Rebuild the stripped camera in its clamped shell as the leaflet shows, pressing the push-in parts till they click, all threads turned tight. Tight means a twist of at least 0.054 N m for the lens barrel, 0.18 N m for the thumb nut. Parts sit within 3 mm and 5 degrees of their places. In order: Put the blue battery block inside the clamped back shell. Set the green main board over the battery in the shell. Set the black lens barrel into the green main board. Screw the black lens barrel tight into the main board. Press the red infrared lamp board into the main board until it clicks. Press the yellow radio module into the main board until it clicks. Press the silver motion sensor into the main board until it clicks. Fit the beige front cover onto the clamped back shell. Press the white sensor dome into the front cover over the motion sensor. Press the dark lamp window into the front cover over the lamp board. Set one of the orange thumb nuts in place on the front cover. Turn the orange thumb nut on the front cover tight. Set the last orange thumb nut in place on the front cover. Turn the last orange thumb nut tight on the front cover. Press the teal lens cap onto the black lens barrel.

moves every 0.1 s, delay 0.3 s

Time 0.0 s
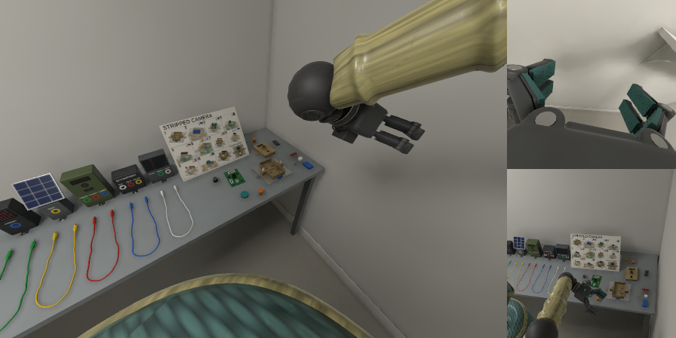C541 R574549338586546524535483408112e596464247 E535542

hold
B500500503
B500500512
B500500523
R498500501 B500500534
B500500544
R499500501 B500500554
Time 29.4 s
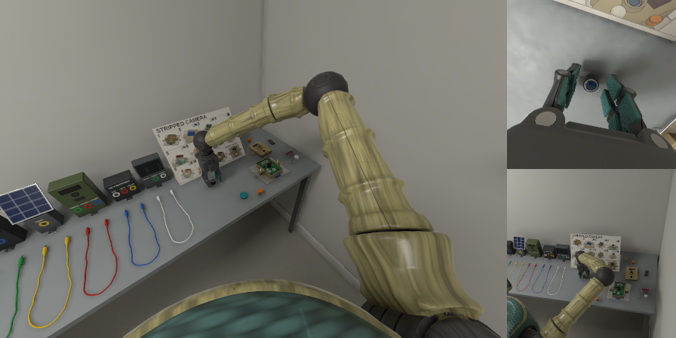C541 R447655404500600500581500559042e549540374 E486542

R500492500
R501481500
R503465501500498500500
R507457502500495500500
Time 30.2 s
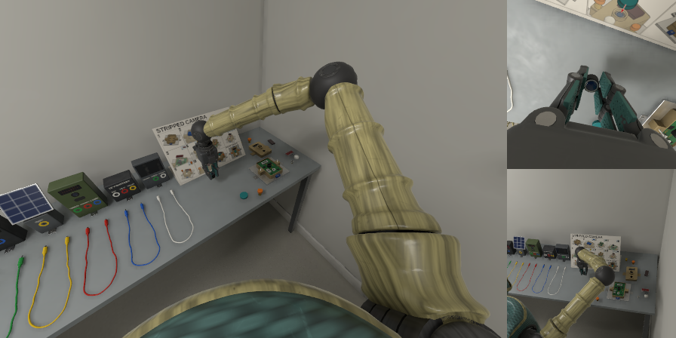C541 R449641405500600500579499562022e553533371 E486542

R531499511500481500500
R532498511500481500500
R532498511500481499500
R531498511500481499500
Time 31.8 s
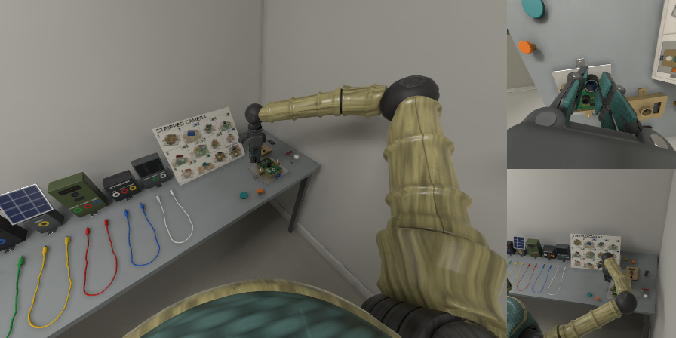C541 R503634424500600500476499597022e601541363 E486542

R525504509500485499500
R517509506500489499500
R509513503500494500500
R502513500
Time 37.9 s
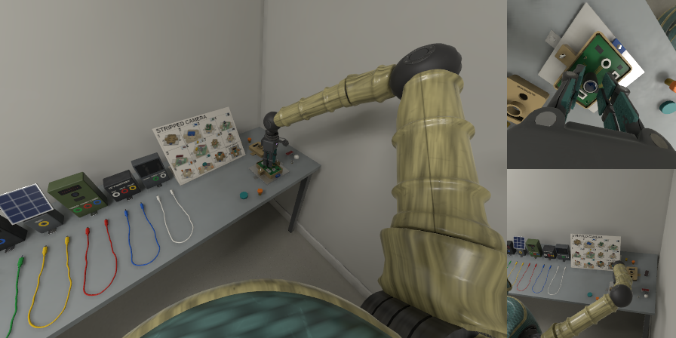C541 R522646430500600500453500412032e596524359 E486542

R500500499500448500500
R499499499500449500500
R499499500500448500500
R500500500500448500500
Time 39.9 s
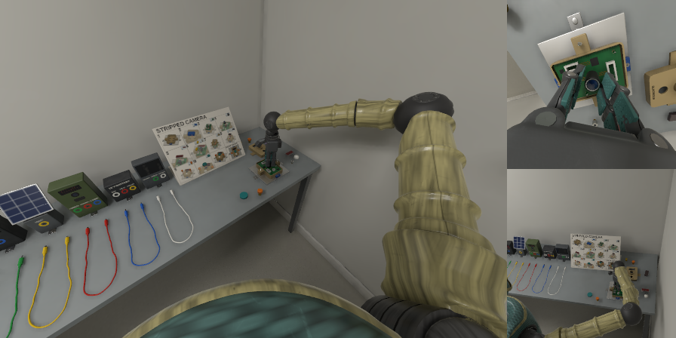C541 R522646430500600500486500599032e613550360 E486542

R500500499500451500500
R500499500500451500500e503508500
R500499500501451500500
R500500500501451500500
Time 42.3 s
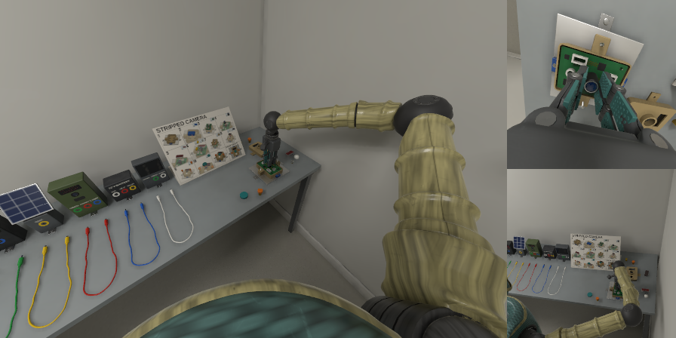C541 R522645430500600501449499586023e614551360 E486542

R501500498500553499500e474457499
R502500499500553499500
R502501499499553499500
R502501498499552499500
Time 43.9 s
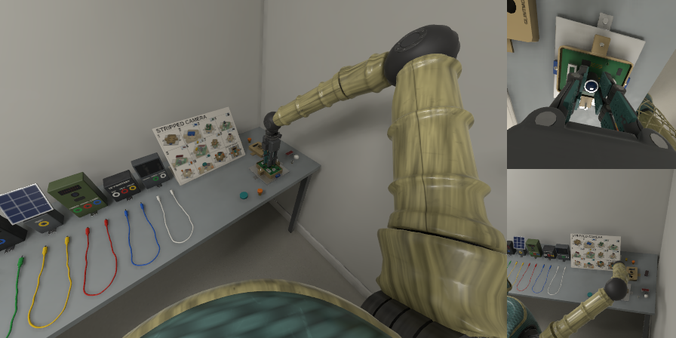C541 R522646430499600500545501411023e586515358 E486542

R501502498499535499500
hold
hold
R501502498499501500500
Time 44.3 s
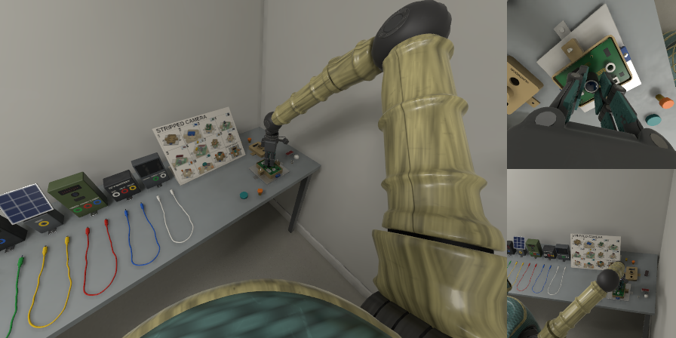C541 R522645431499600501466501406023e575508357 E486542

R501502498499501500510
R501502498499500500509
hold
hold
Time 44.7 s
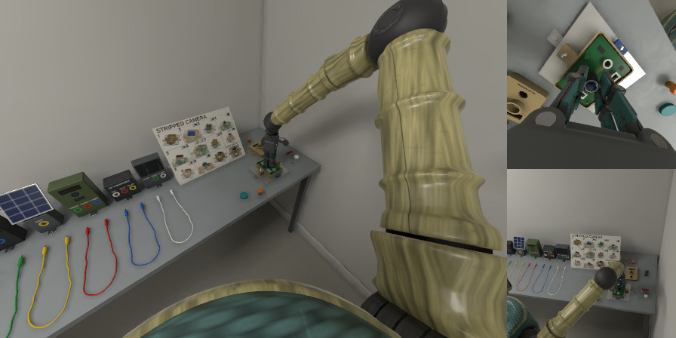C541 R522645430499600501455500411023e573506356 E486542

R498499500500498500500
R498499500500480500500
R499499500500460500500
R501500500500451500500e524514503
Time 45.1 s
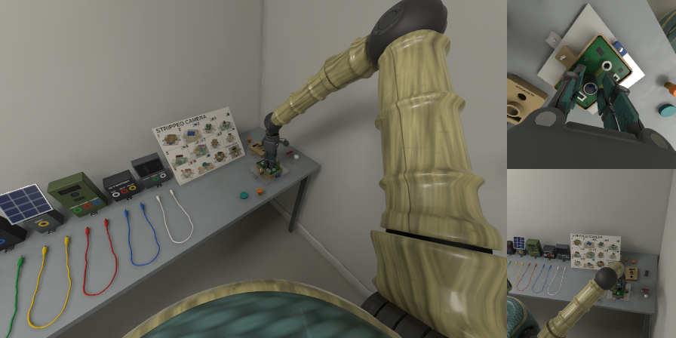C541 R522646430499600500455500411032e573507356 E486542

R500500500500449500500
R499500499500448500500
R500500499500448500500
R502500500500449500500
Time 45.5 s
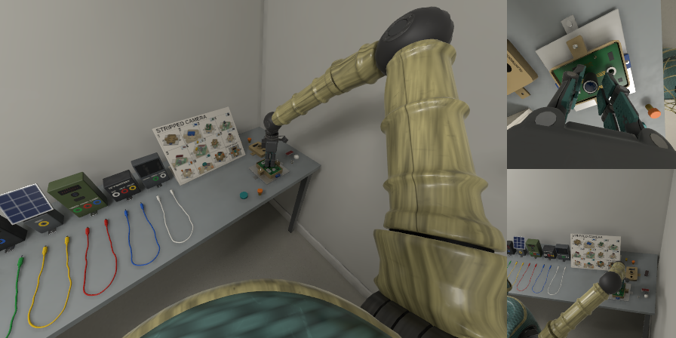C541 R522646430500600500494500400032e580511358 E486542

R501500500500449500500
R499500500500449501500
R499500499500448501500
R500500500500449500500
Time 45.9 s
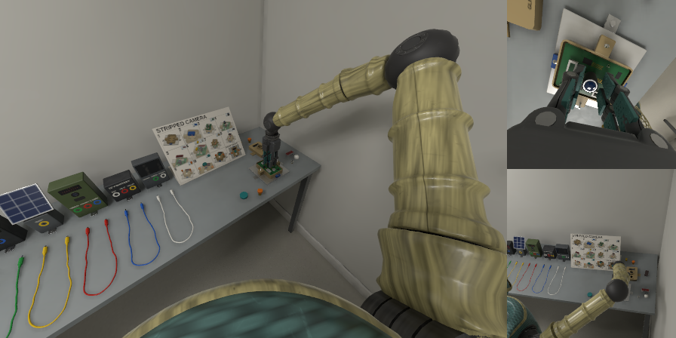C541 R522646430500600499574499432032e590519359 E486542

R499500500501449500500
R499499500500449500500
R500500499500448500500
R500500500500449500500
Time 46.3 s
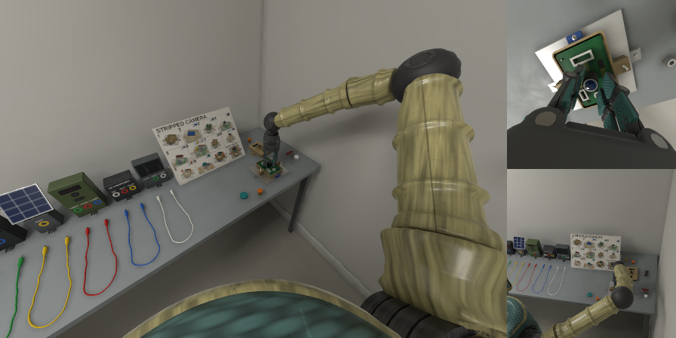C541 R522646430500600499600500505032e598527360 E486542

R500500499500449500500
R499499500500449500500
R499500500500448500500
R500500500500449500500
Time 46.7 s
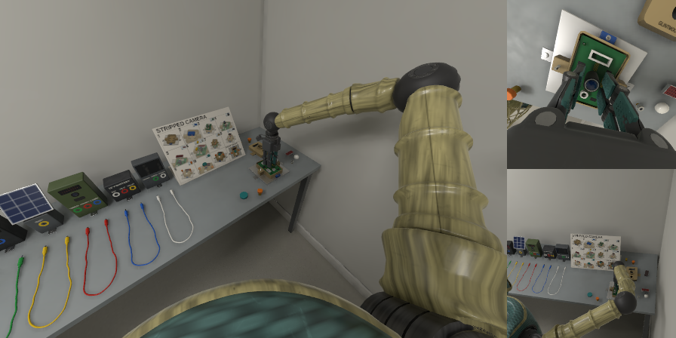C541 R522646430501600500567500574032e603534360 E486542

R500500500500448500500
R500500499500448500500
R499499500500449500500
R499500500500449500500
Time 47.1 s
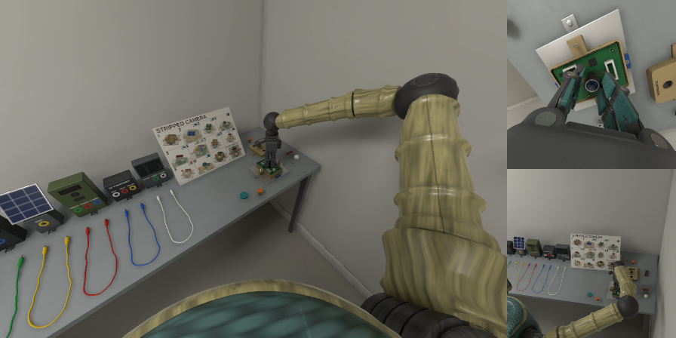C541 R522646430500600500495500600032e607539360 E486542

R500500500500448500500
R500500500500448500500
R499500499500451500500
R499500499500468500500
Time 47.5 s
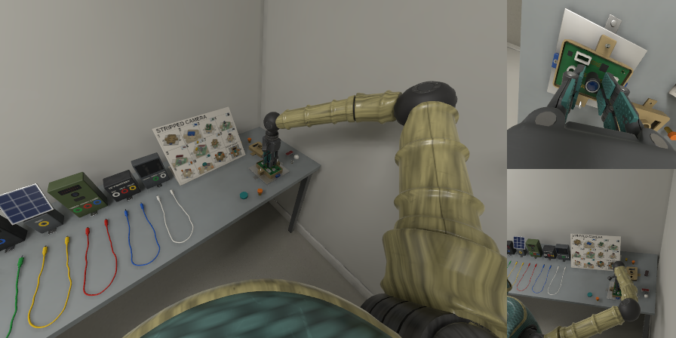C541 R522646430500600500426500567032e610543360 E486542

hold
R500499500500498500500
hold
hold
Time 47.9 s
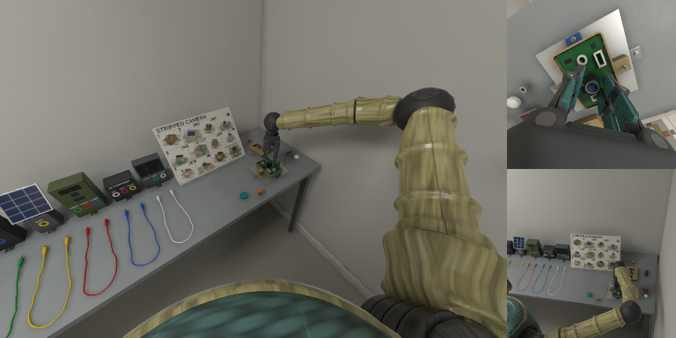C541 R522646430500600500400500507032e611547360 E486542

R499499500500501500488
hold
hold
R501500499
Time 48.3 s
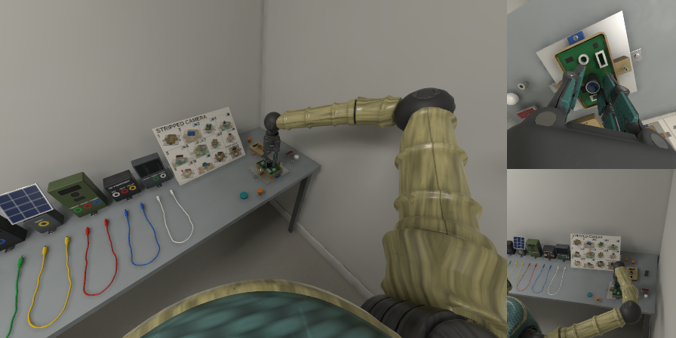C541 R522646430500600500400500505032e611547360 E486542

R501500499500502500500e498495500
R501500499500519500496e495487499
R501500499500540499500
R501501499500550499500
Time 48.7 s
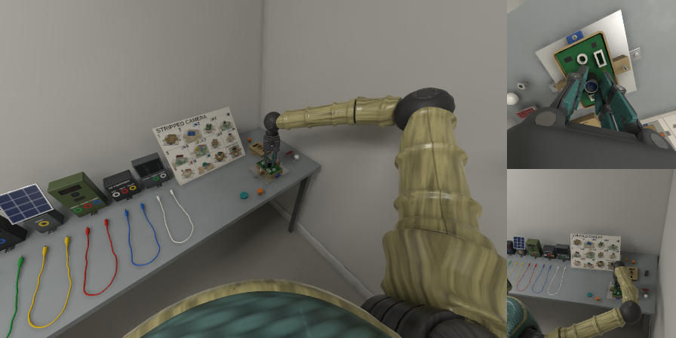C541 R522646430499600500400499506023e611547360 E486542

R501501499500552500500
R501500499500552500500
R501501499499552500500
R501501499499553500500
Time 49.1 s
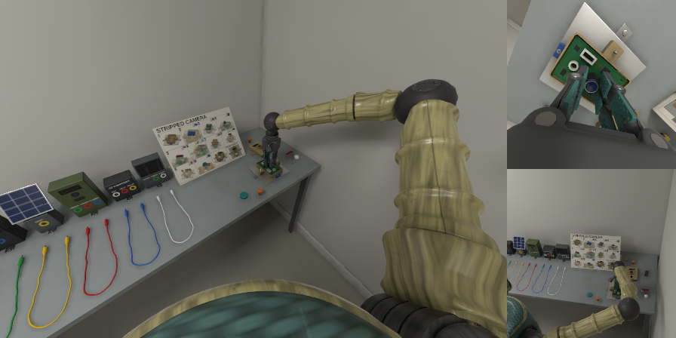C541 R522646430500600501420499560023e609542360 E486542

R501501499500552499500
R501501499500551499500
R501501499499552500500
R501501498499552500500
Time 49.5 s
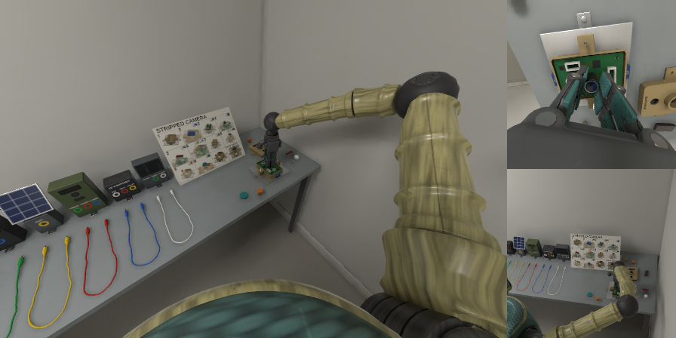C541 R522646430499600500487500599023e606537360 E486542

R501501498500553499500e487483499
R501501498499553499500
R501501498499554499500
R501501498499554499500
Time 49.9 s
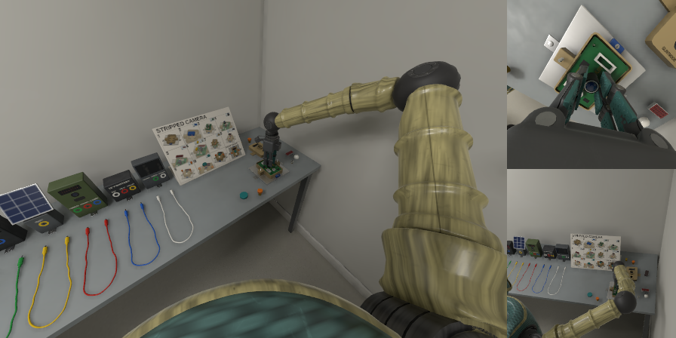C541 R522646430499600500552500585023e603532360 E486542

R501501498499555500500e482481498
R501501498499555500500
R501501498499555499500
R501501498499554499500
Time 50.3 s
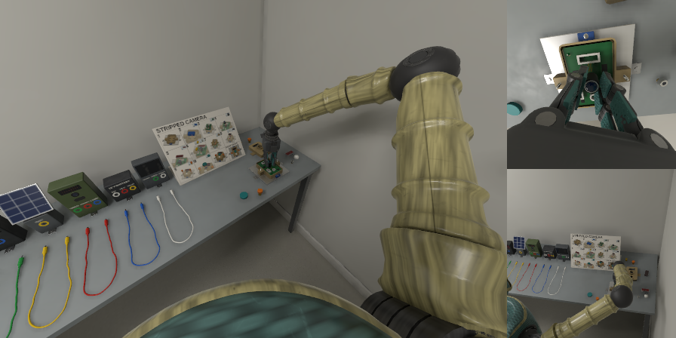C541 R522646430500600500599500511023e597526360 E486542

R501501498499554499500
R501502498499555499500
R501502498499555499500e470480497
R501502497499555499500
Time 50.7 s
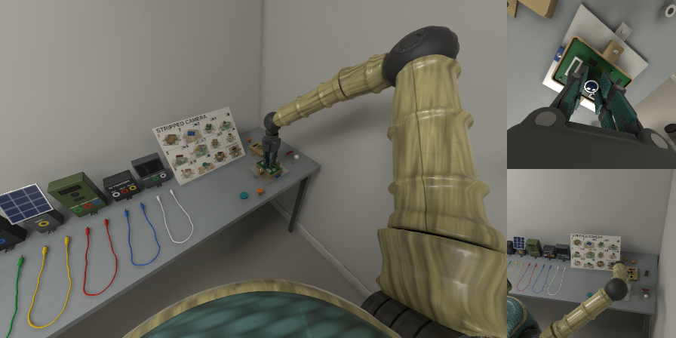C541 R522646430499600500575501434023e588517359 E486542

R501502497499554499500
R501502497499555499500
R501502497498555499500
R501502498498546499500
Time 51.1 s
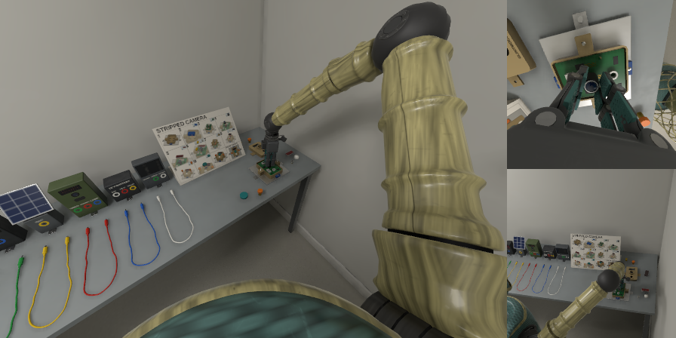C541 R522646430499600501513501401023e577509357 E486542

R501502498499525499500
hold
hold
R501502498499501499510
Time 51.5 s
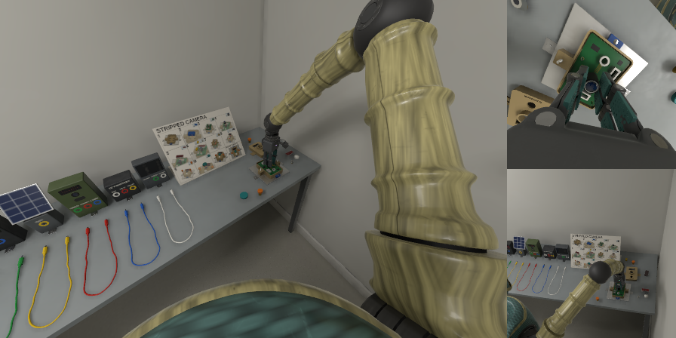C541 R522646431499600501436500423023e563503355 E486542

R501502498499501499509
R501501498
hold
R499500500500498500500
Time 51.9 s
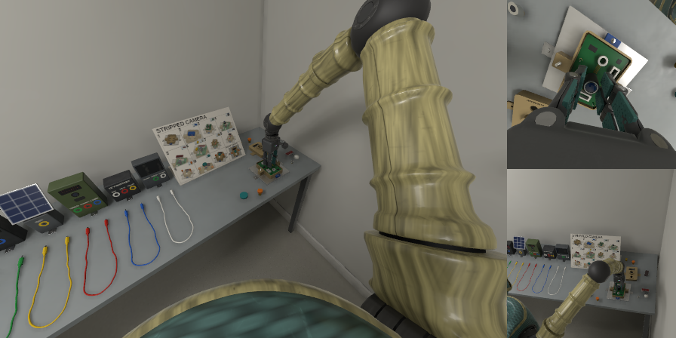C541 R522647430500600500434500425033e562503355 E486542

R499500500500482500500e509504502
R499500500500462500500
R500499500500452501500
R501500500500449501500
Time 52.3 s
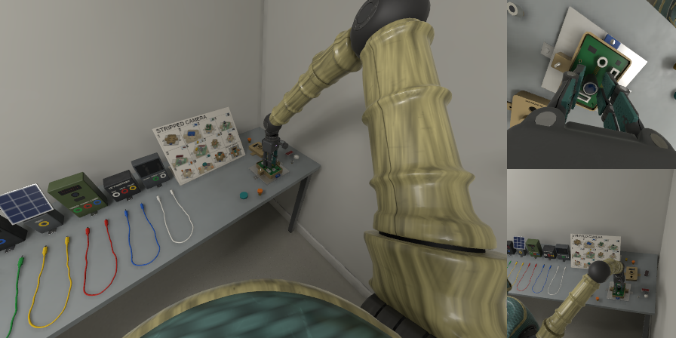C541 R522647430500600500438500422032e562503355 E486542

R500500500500449500500
R499499500500449500500e525515503
R500499500500450500500
R500499500500450500500
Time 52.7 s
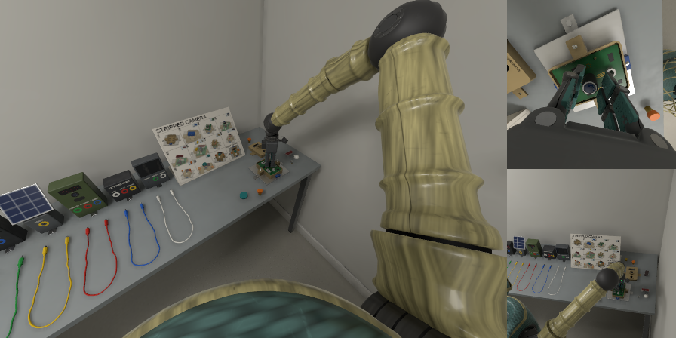C541 R522647430500600500496500400032e574508357 E486542

R500500500500450501500
R500501500500449501500
R500500500500449500500
R499499499500450500500
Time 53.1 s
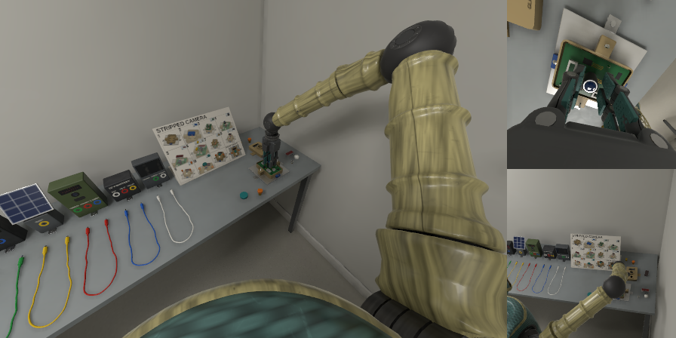C541 R522646430500600500574499433032e585515359 E486542

R499499499500450500500
R500500500500450500500e514514501
R500500500500449501500
R500500500500449501500
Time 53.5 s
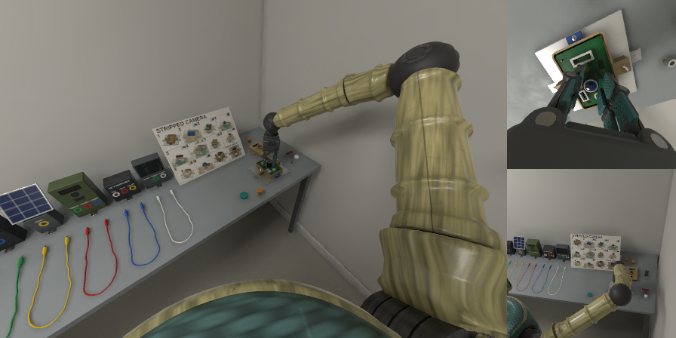C541 R522646430500600500600500504032e595524360 E486542

R500500500500450500500
R499499500500449500500
R498500499500449500500
R500500499501449500500
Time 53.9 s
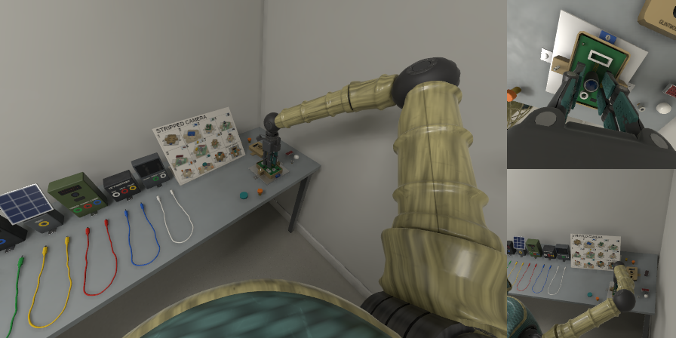C541 R522647430500600500568500573032e601531360 E486542

R500500500500450500500
R500499500500450500500
R499499500500449500500
R500500499500451500500
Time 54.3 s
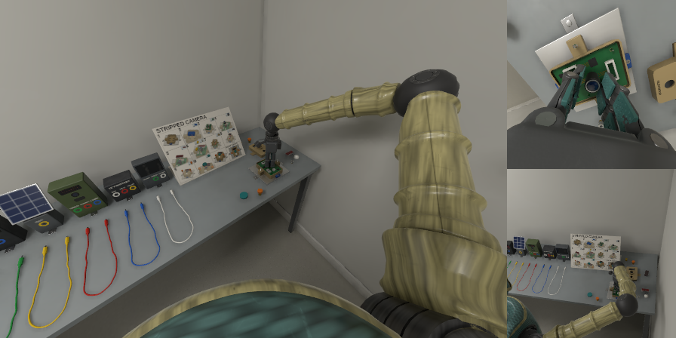C541 R522647430500600500497500600032e605536360 E486542

R500500500500466500500
hold
R499500500500498500500
hold
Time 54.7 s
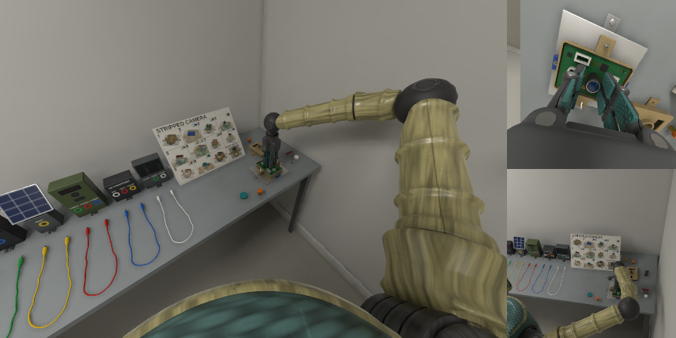C541 R522647430500600500431500572032e608541360 E486542

R500499499500500500488
hold
hold
hold
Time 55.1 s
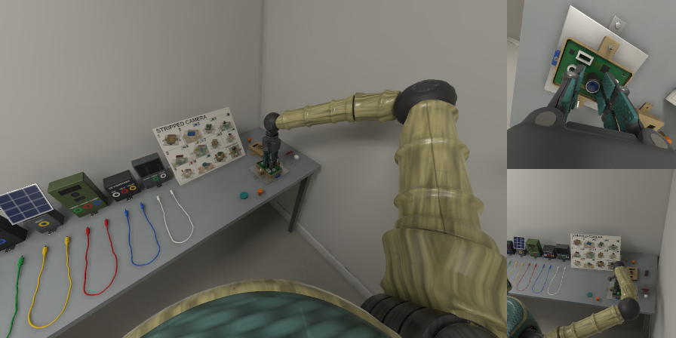C541 R522647430500600500427500568031e609542360 E486542

R501501499500502500500
R501501499500518500496
R501501499500539500500
R501501499500550499500e491487500
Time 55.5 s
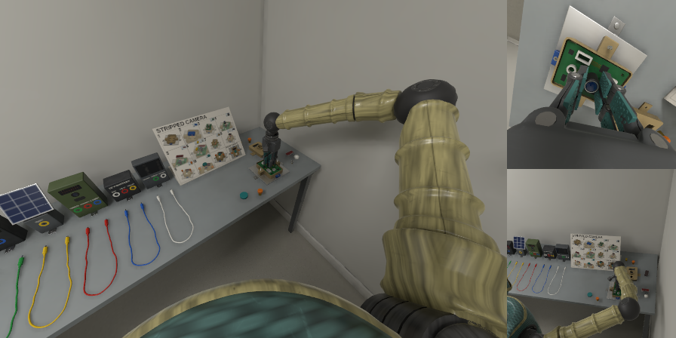C541 R522646430500600500427500568023e609542360 E486542

R501501499499552499500
R501501499500552500500
R501501499500552500500
R501501499500553499500
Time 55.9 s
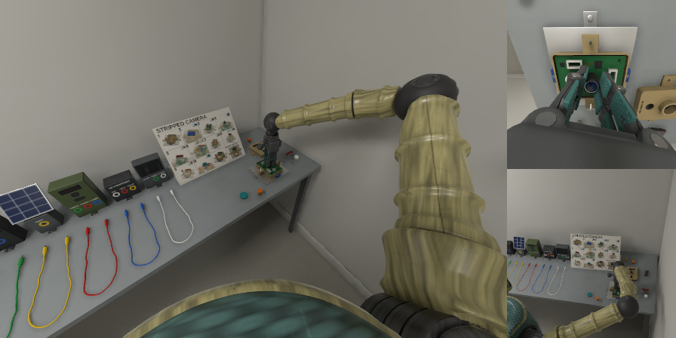C541 R522646430500600500467499594023e607539360 E486542

R501501499500553499500
R501501498500552499500e487483499
R501500498500552500500
R501501498500553499500
